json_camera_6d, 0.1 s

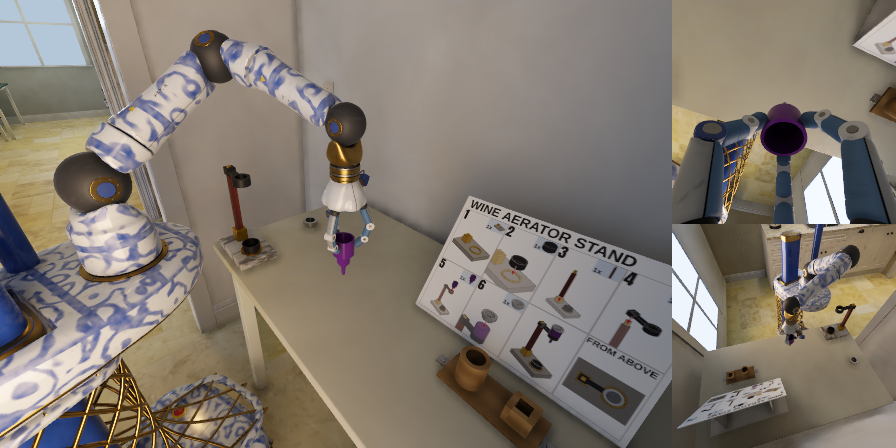R 17 38 664, 0 87 50, 49 44 -75, 43, tips 0 -29 146, 26 14 146, -26 15 146. Base. Camera 562, 1 -87 -50
{"arm": {"position": [0.017, 0.038, 0.664], "rotation": [0.870, -0.245, 0.428, 0.493, 0.436, -0.753], "gripper": 0.043, "thumb": [0.000, -0.029, 0.146], "index": [0.026, 0.014, 0.146], "middle": [-0.026, 0.015, 0.146]}, "base": [0.000, 0.000, 0.000]}

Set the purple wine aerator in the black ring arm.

{"arm": {"position": [0.014, 0.026, 0.660], "rotation": [0.870, -0.245, 0.428, 0.493, 0.436, -0.753], "gripper": 0.028, "thumb": [0.000, -0.015, 0.140], "index": [0.007, 0.004, 0.137], "middle": [-0.007, 0.003, 0.137]}, "base": [0.000, 0.000, 0.000]}
